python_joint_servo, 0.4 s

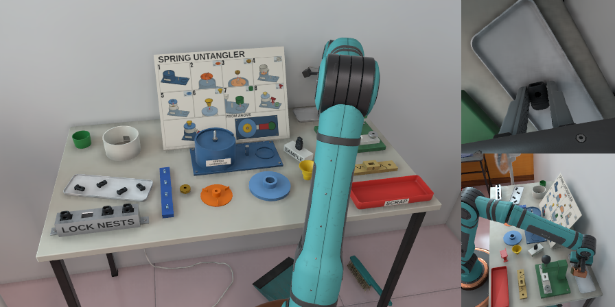R joints 35 17 93 5 70 87, 692 -412 18, 5 7 -100, 84 -55 0, 24. Base. Camera -351 371 771, 74 -30 -60, -38 -93 0
arm.servo_j([0.605, 0.304, 1.624, 0.095, 1.214, 1.514])
arm.gripper.move(0.024)
base.move(0.000, 0.000, 0.000)

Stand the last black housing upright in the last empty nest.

arm.servo_j([0.611, 0.306, 1.607, 0.094, 1.234, 1.492])
arm.gripper.move(0.019)
